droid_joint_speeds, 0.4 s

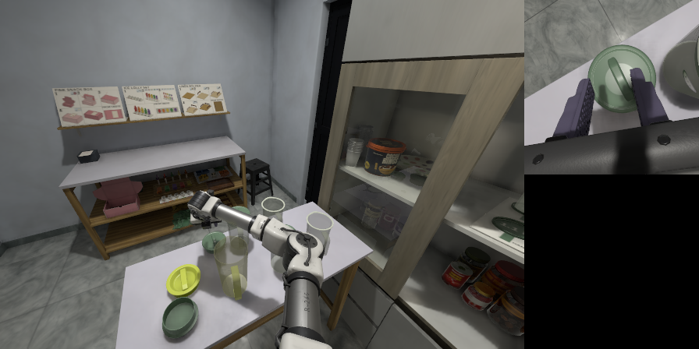R joints 5 79 -85 84 -125 77 56, 802 394 889, 44 20 -88, 41 -91 -1, 38. Torso joints 653. Base. Head 14 29. Camera 258 22 1472, 85 22 -48, 25 -97 0

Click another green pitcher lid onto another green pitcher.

[-0.08, -0.08, -0.07, -0.17, -0.07, -0.12, -0.03, 0.66, 0.000, 0.000, 0.000, 0.000, 0.00, 0.00]
